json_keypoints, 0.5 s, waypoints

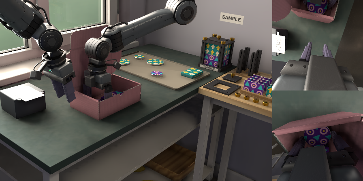R 222 53 776, 0 0 -100, 100 1 0, 94. L 192 222 870, 1 -26 -97, -100 -1 0, 40. Base. Camera -605 844 1330, 58 -71 -40, -76 -64 4
{"right": {"points": [221.8, 52.5, 895.9, 165.0, 52.2, 775.8, 279.0, 53.2, 776.0]}, "left": {"points": [191.5, 253.2, 986.2, 162.1, 221.4, 870.3, 222.5, 222.2, 870.5]}, "base": [0.0, 0.0, 0.000]}

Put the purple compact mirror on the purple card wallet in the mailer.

{"right": {"points": [221.3, 51.4, 937.5, 164.6, 51.2, 817.4, 278.6, 52.1, 817.6]}, "left": {"points": [191.6, 253.4, 986.4, 162.2, 221.6, 870.5, 222.6, 222.4, 870.7]}, "base": [-0.1, 0.0, 0.000]}
